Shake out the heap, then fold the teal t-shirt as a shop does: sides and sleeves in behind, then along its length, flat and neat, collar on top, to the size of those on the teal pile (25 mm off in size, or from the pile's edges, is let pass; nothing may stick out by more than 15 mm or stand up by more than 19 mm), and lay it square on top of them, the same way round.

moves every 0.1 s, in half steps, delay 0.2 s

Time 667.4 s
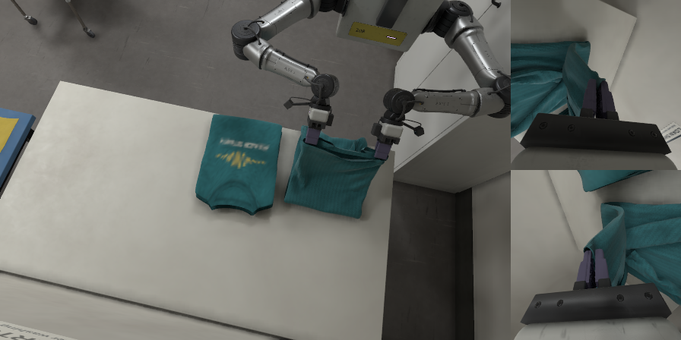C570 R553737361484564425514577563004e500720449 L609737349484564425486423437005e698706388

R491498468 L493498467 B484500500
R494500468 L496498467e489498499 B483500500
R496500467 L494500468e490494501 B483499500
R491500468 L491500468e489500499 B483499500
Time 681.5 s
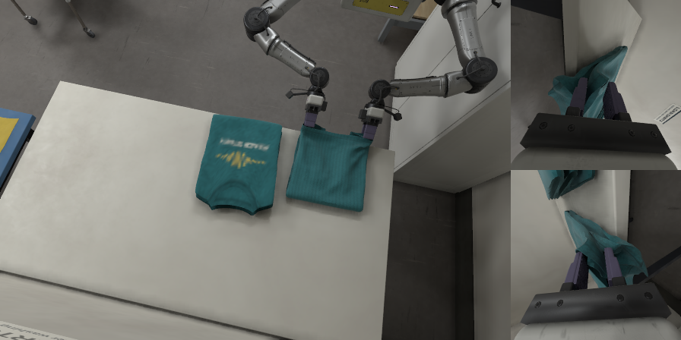C570 R561774396481547414510588546029e510746492 L616774384481547414489412454029e704732426

B498500500
B489500500
B474499500
B461499500
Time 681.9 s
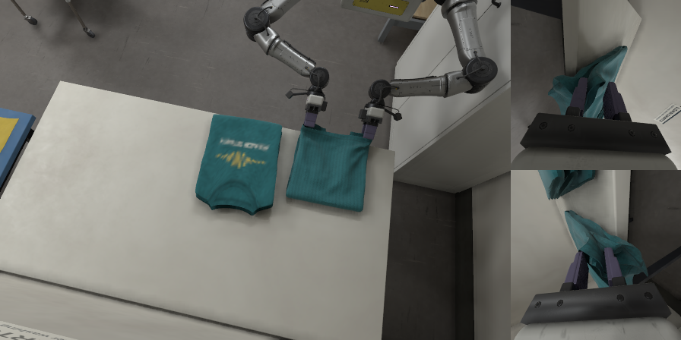C570 R561774396481547414510588545029e510746492 L616774384481547414489412454029e704732427

B458499500
R502506512 B467499500
B484499500
hold
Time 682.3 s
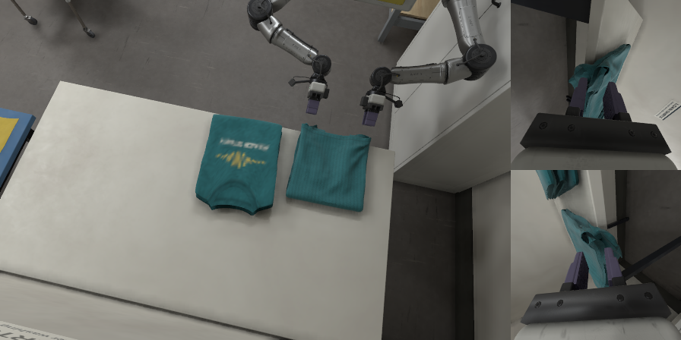C570 R565775413481547414510588546029e513746505 L620775401481547414489412454029e707732440

hold
hold
hold
hold
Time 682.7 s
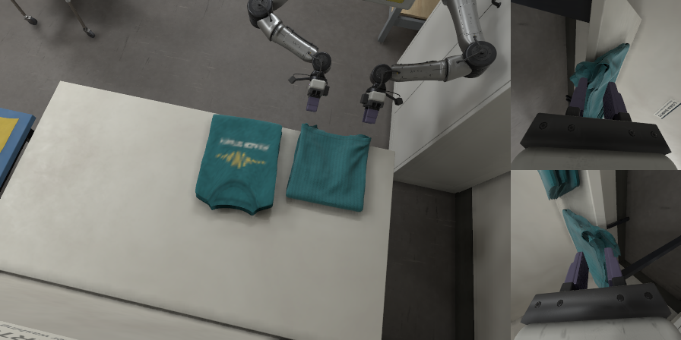C570 R564774413481546413510589545029e514746510 L619774400481547414490412455029e707732444

hold
hold
hold
hold
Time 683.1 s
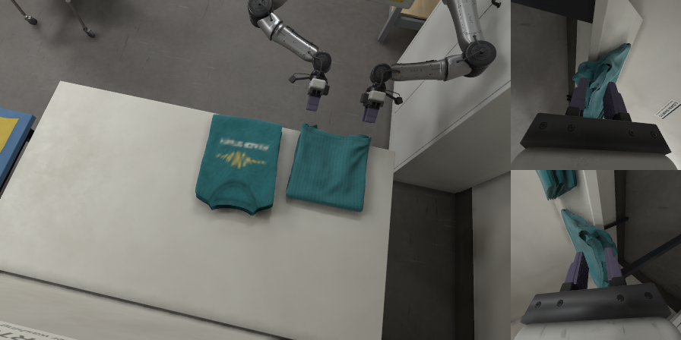C570 R564774413481547414510588546029e514746510 L620774401481547414489412454029e707732444

hold
R500504500496500501508 L500504500496500501508
R499508498493500501528 L499508498491500502528
R499516498488500502500 L497514497487500503500
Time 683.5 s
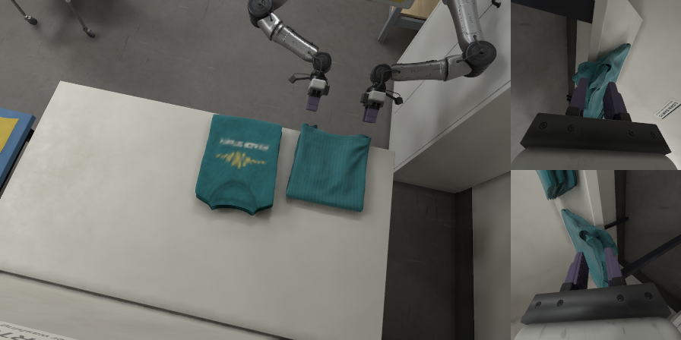C570 R564774414481547414510588546029e514746509 L620775402481547414489412454029e707732444

R499520498483500504540 L497520497483500504540
R499524496481500506540 L497524497480500504540
R498524494480500507540 L499524496480500504540
R498526488478500505539 L498524488480500504536
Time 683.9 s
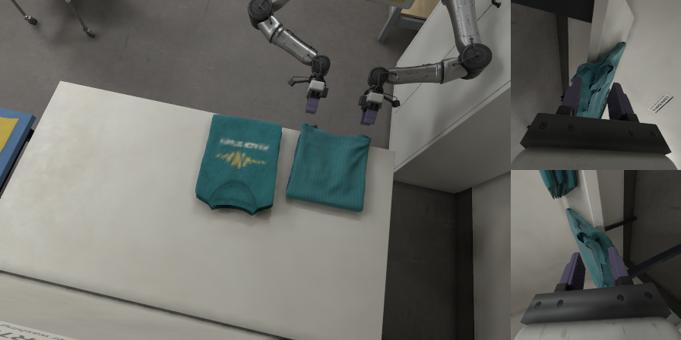C570 R564778413480537409508593536045e514750511 L619778401480537409492407464048e707735444

R496526483480500504536 L496526483481500506532
R495518475484500503500 L495518475483500504500
R494508468487500503500 L492508470487500503500
R492502460491500502500 L492502460491500502500e480498498
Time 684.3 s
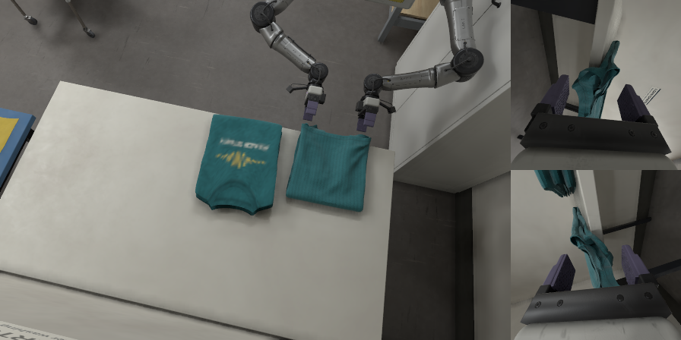C570 R563783410479523405505597522081e517758512 L619783398479523405495403478084e705742445

R489500454496500501500 L489500454496500501500e480496498
R491498455497500500500 L491498455497500500500e482502500
R490498464497500500500 L492500462497500500500e484502500
R495500475 L495500475
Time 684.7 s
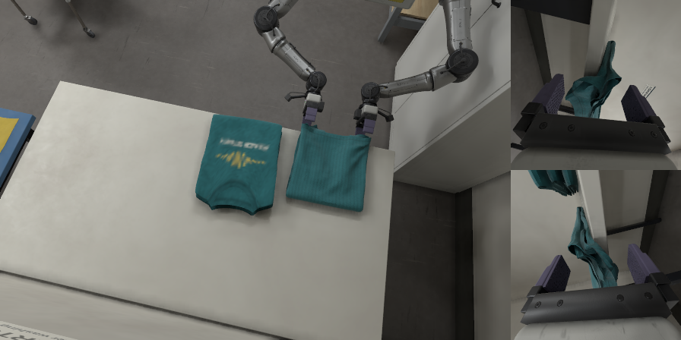C570 R561784401479517404503599517094e520760509 L617784389479517404496401484093e701743446

R495500485 L495500485
hold
R500500497
hold
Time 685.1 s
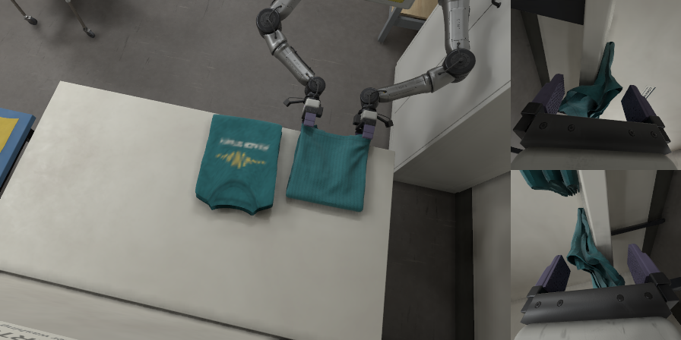C570 R560784396479516404504599516094e523760506 L616784384479516404496401485093e698743446

hold
R499496496498500501495 L501498492500500500495
R498490491498500501487 L500494487501500502487
R498488488500500500500 L498490488
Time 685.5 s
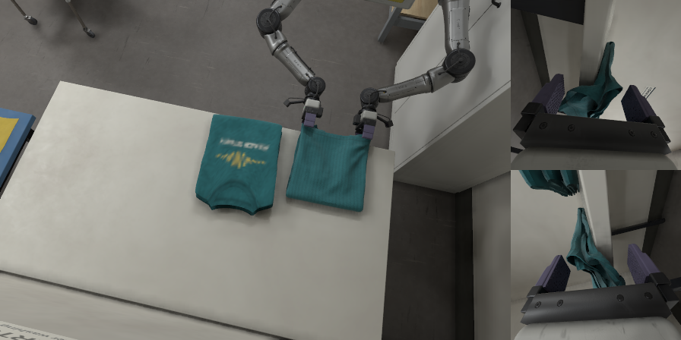C570 R560784396479516404503599516094e523760506 L615784384479516404496401485093e698744446

R498490491504500499477 L499488493503500500479
R499492498507500499500 L500490497506500498500
R500490503509500498476 L500490500509500498486
R500488500513500497500e492472494 L500488500513500497500
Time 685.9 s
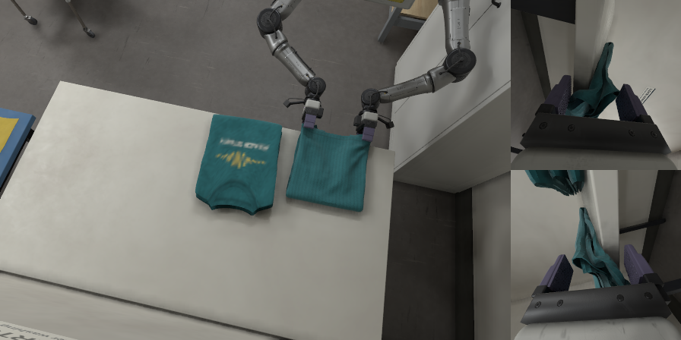C570 R560782394479517404503599516084e524758504 L615782382479517404497401483073e698743445

R500486497517500496484e494466490 L499488498517500496488
R499486496522500495500e494464490 L499488496522500495500
R499490496526500494491e495462488 L499488496525500495490
R499492493527500495500e500462484 L498492494527500495500
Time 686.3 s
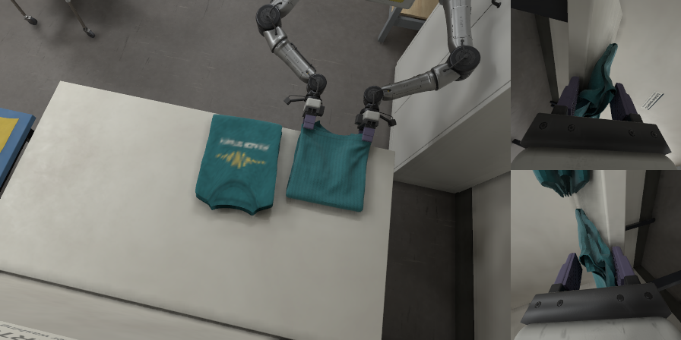C570 R560779394479528406506596527050e522753503 L615779382479528406494404472050e699739445

R499496493527500495492e504462480 L498496491529500494492
R499500493529500494500 L498500491529500494500
R498504491526500494492 L499502493527500495492
R499508493522500495500 L499508496522500495500
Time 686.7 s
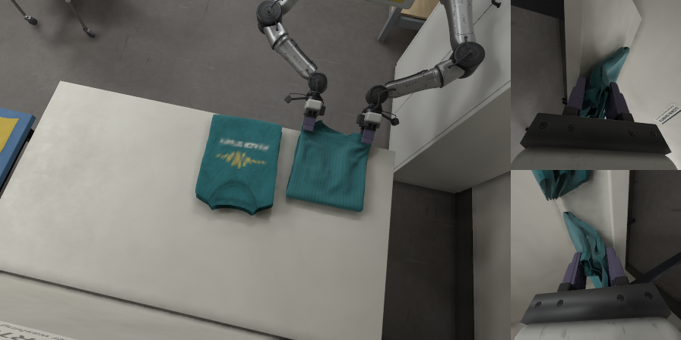C570 R560778393481547414510588546034e522745500 L615778380481547414490412454034e698733444

R499510498517500496492 L499508498516500497492
R501508504513500497500 L500508503512500498500
R501508504510500499491 L501508504509500498491
R501508504507500499500 L501508504509500498500
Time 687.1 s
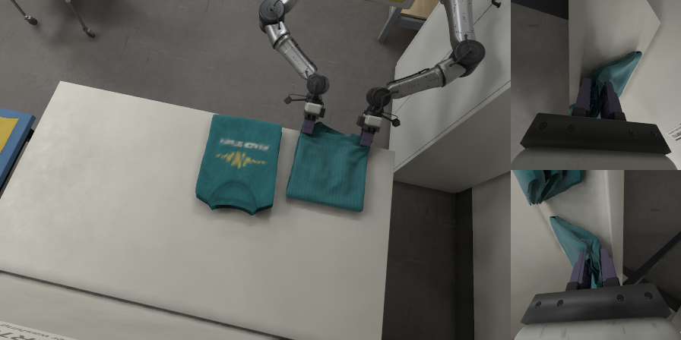C570 R559779392483560422513580558019e524741497 L615779380483560422488420441019e696731444

R500506503504500499497 L503506503
R500504503 L501504502
R500502503502500499500 L501504502502500499497
L500502500502500499505
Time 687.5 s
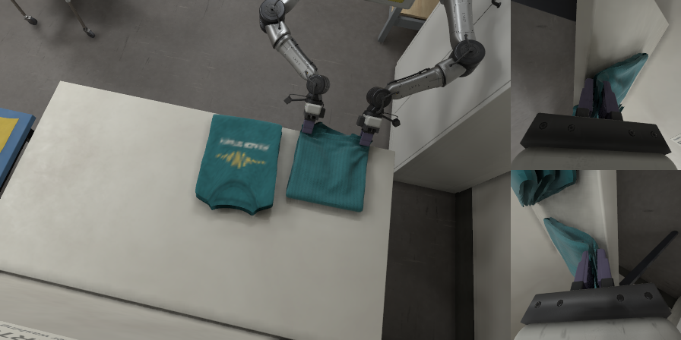C570 R560781393484563424513577562009e524740496 L615781380483564425487423438012e696730444

R500500500500500500495 L500500500500500500490
R500502500501500502495
L501502502500500500495
R500502500500500500500 L501502502500500500495
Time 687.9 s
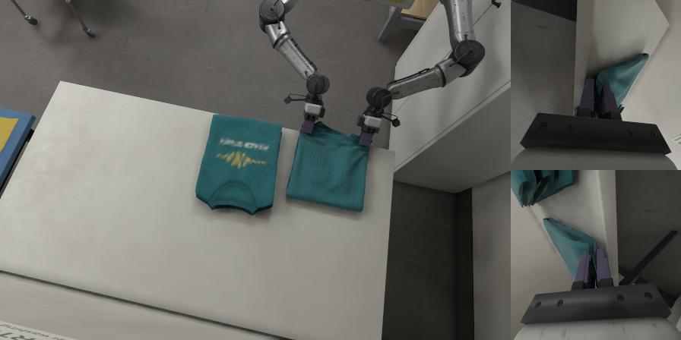C570 R560781393484564425513577562008e524740496 L615781380483564425486423438010e696731444

L501502502502500499495
hold
hold
hold
hold
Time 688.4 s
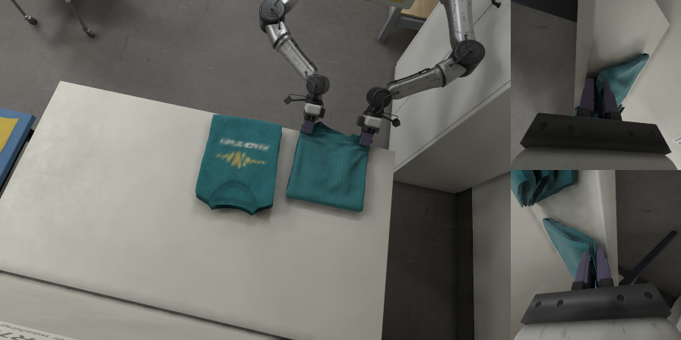C570 R560781393484564425513577562008e524740496 L615781380483564425486423437010e696731444

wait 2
R500492500502500499500 L499492498
R500478497504500499500 L497480497503498500500e497480500
R498460491504500499500 L498462494504498499500
R495448488506500498500 L497446490506500498500
R495442488509500498500 L498438488507500499500
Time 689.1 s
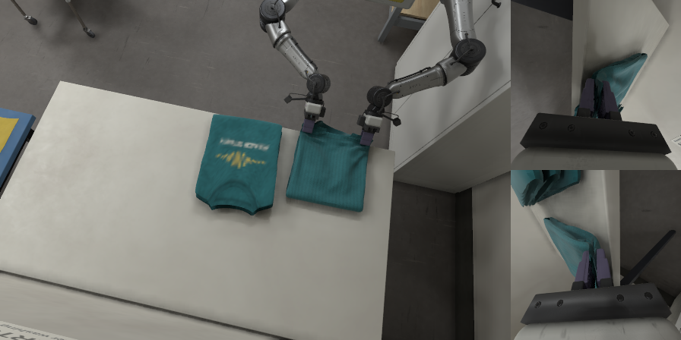C570 R560778392484565426514576564008e524739496 L615778380484565426487424436010e696729443

R498440491510500499500 L498440491510500499500
R499440493509500498500 L499442493510500499500
R499440493509500498500e506458492 L499442493509500498500
R498440494512500498500 L500440494510500497500
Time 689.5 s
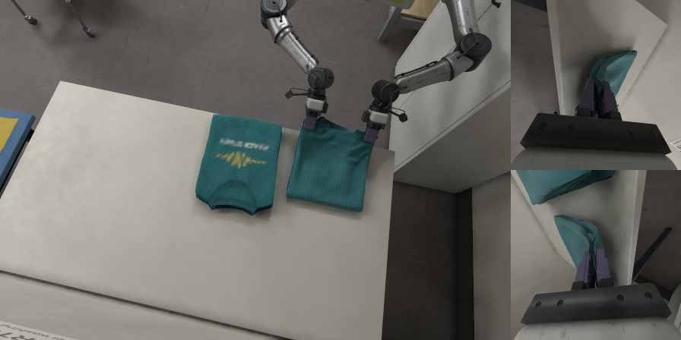C570 R559766390485570430515572568008e525732494 L614766378485570430486428432010e695722443

R498440494512500498500 L500440494510500497500
R497442497509500498500 L500442497510500499500
R500440500509500498500 L502440499510500499500
R501440502512500498500 L500440500512500498500e487460506
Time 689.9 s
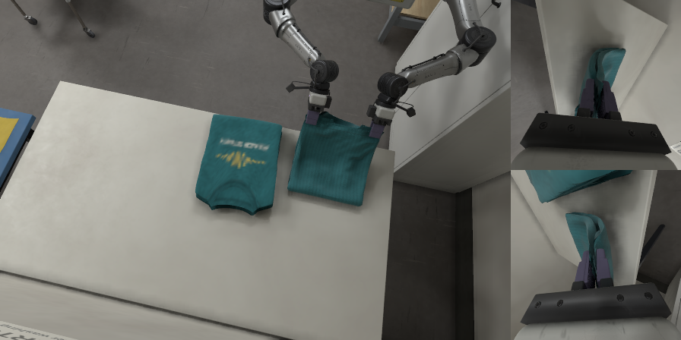C570 R558755389486574435516567573008e527724492 L614755377486574434484433428010e694715444

R500440500513500497500 L500440500512500498500e484462506
R500440500512500498500 L500440500512500495500
R501440502512500498500 L501440502513500497500
R501442502512500498500 L500440503512498498500
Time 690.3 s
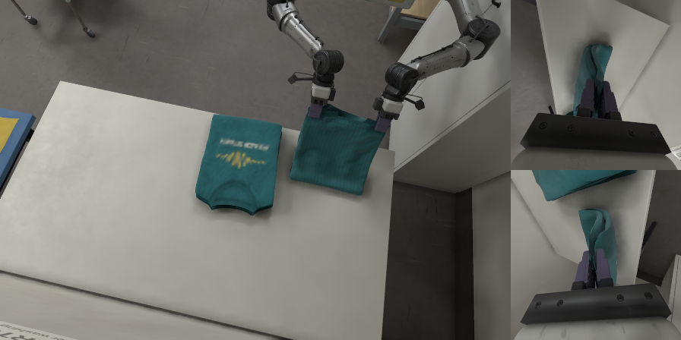C570 R558740389488580441517560578008e530717490 L614740377487580441483440422010e692708445

R498440501512502498500 L500440503512498498500
R501440502512500498500e526458491 L498440501512500498500
R500440503512500498500e529456488 L500440500512500498500
R501446502512500498500e532462488 L501446502510500497500
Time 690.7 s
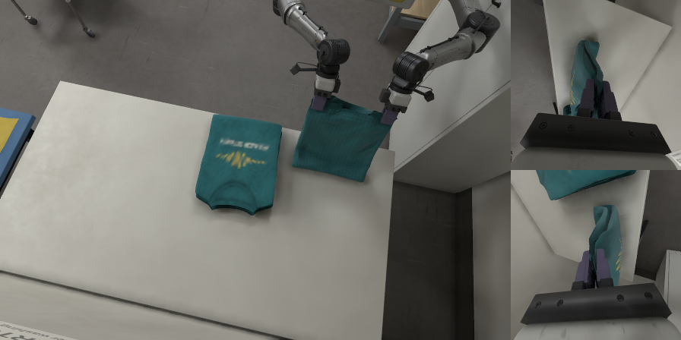C570 R558729389489584447518554582008e534710488 L614729377489584447483446417010e687702446

R500454500509500498500 L501454502509500498500
R500468500507500499500 L501468502506500498500
R498480501 L498480501504500499500
R500490500 L500492500
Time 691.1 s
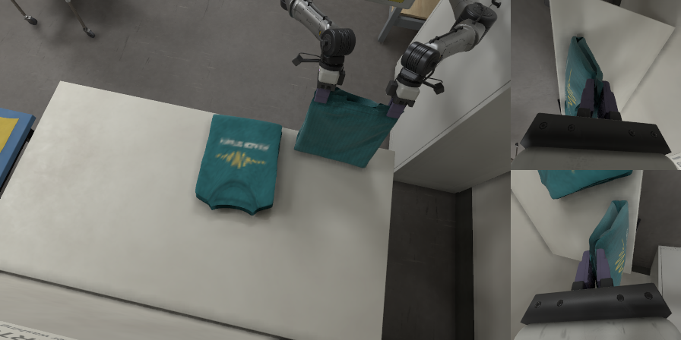C570 R558717390490588454519547586008e540702486 L615717378490589455482453413010e681696449

hold
R501500502502500499500
L500500500
hold
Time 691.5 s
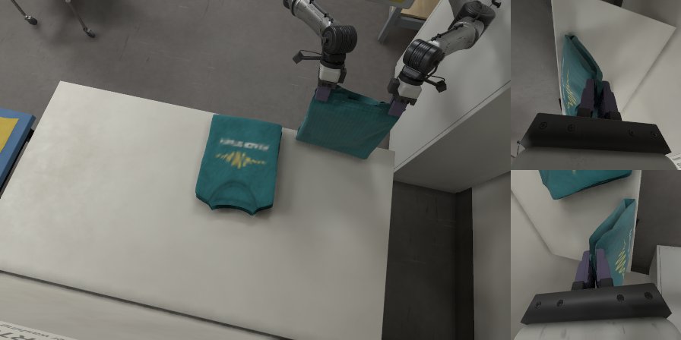C570 R558715390490589455519546587008e542700485 L615715378490589456482455413010e679695449

hold
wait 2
R500494500 L500494500
R500482500e500480500 L500482500e500478500
R500466500e498464501 L500466500e501462502
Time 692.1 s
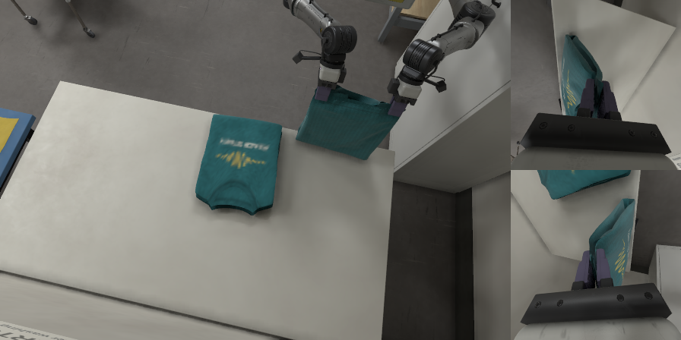C570 R558715390491589456519545587008e542700485 L615715378490589456482455413010e679695449

R499452498e500454500 L500452500e498454501
R499448498e504454499 L500448500e494454502
R500450500e504456499 L500450500e496454501
R500456500e500458500 L500456500e498458501
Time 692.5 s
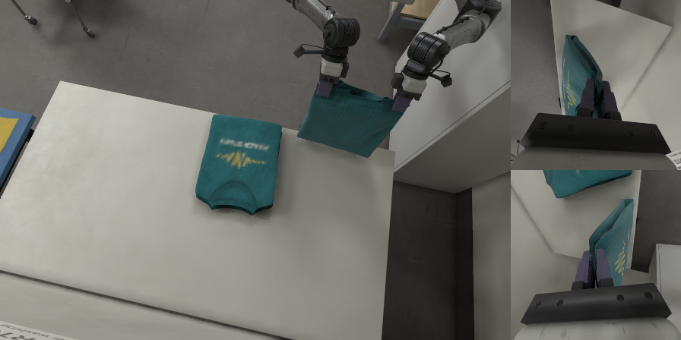C570 R558709390491589456519545587008e542694485 L615709378490589456482455413010e679689450

R502458499e500458500 L500458500e498458501
R500458500e500456500 L500456500e498458501
R500460500e500460500 L500458500e500460500
R500460500e498460501 L500460500e500460500
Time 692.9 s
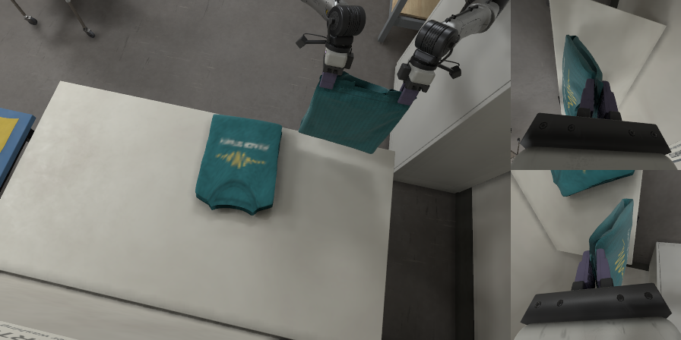C570 R558697390491589456519545587008e543684485 L615698378490589456482455413010e679679450

R500464500e497462500 L500466500e502460499
R500474500e494468502 L500476500e505466496
L500490500
hold
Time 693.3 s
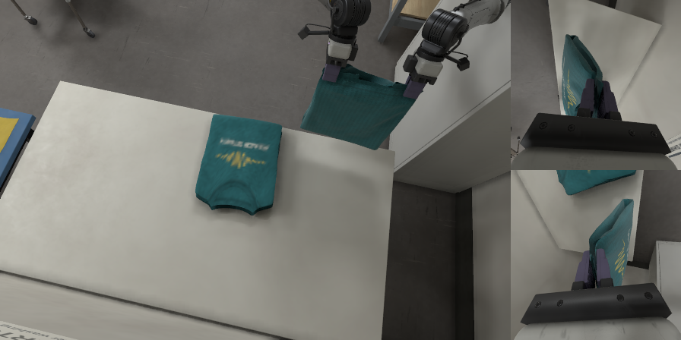C570 R558689390491589456519545587008e543676485 L615690378490589456482455413010e679670450

hold
hold
hold
hold
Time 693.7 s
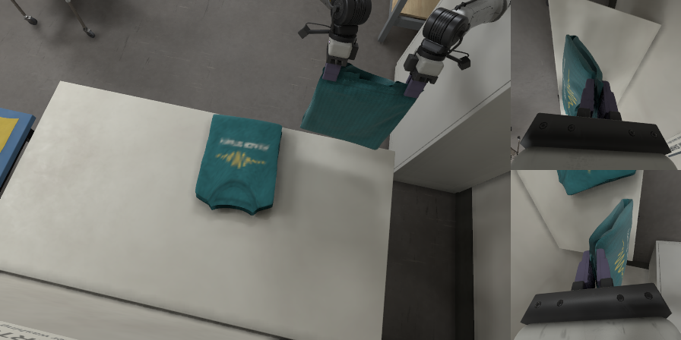C570 R558689390491589456519545587008e542674485 L615689378490589456482455413010e679668450

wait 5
B501500499
B508501490
B519501475
B532501458
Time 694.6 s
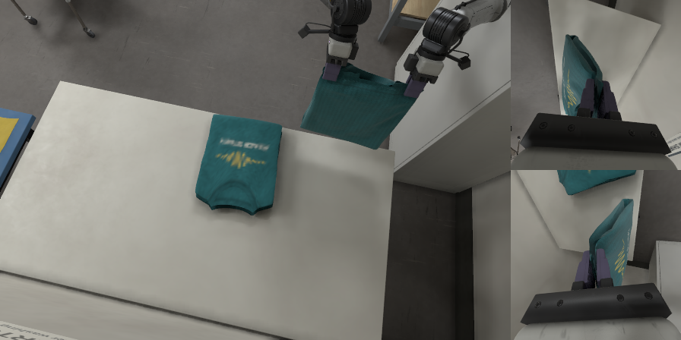C570 R558689390491589456519545587008e542674485 L614689378490589456482455413010e679668449

B543503445
B550505436
B552507431
B552510430
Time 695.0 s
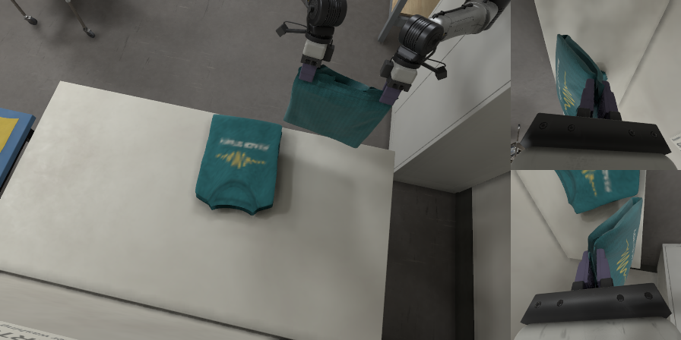C570 R537689389486589457528545585008e532674485 L592689371485589457472455415010e664668434

B547512435
B540512444
B530511456
B519508471
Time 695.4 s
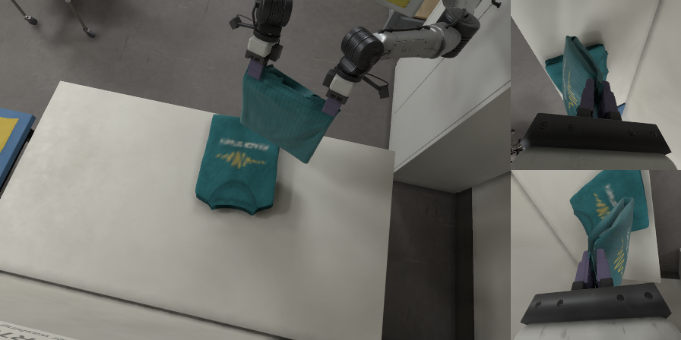C570 R502689391477589461545545577008e517674487 L552689362477589461456455423010e636668411

B508503488
hold
hold
hold
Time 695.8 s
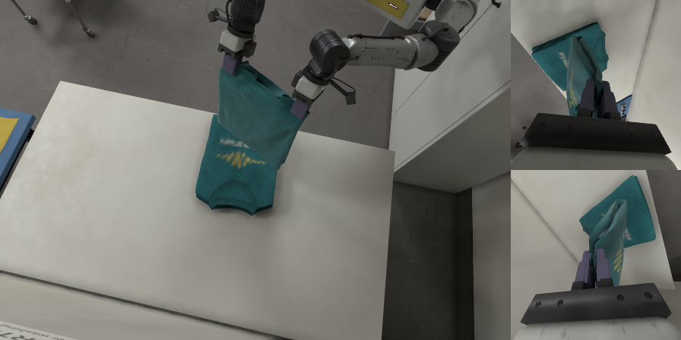C570 R488689394474589463552545573008e511674488 L535689361474589463449455427010e623668402

hold
hold
hold
hold
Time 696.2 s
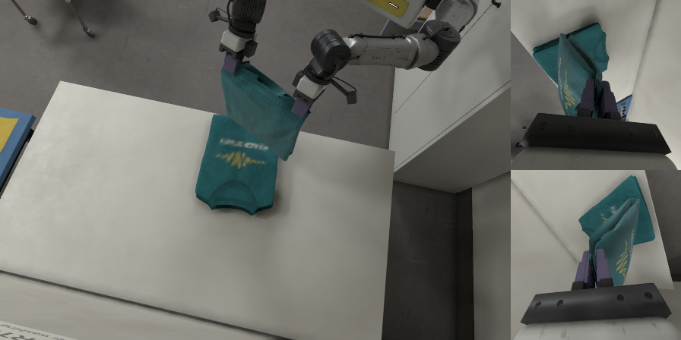C570 R489689395474589463552545573008e511674488 L535689361474589463449455427010e623668402

hold
hold
hold
hold
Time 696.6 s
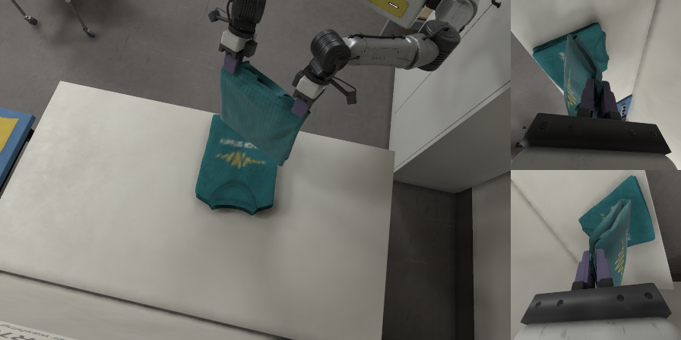C570 R489689395474589463552545573008e511674488 L535689361474589463449455427010e623668402

hold
hold
hold
hold
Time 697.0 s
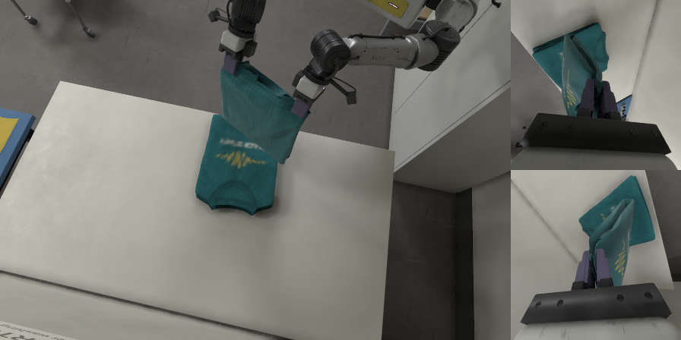C570 R489689395474589463552545573008e511674488 L535689361474589463449455427010e623668402

hold
hold
hold
hold
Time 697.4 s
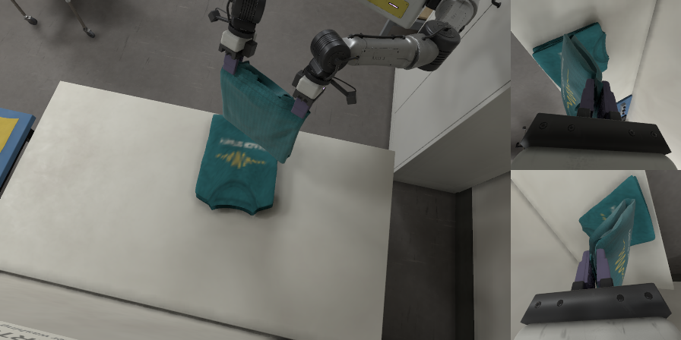C570 R489689395474589463552545573008e511674488 L535689361474589463449455427010e623668402

hold
hold
hold
hold
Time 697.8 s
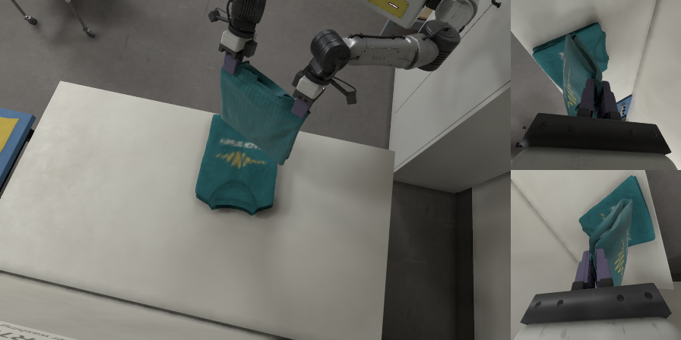C570 R489689395474589463552545573008e511674488 L535689361474589463449455427010e623668402

hold
hold
hold
hold
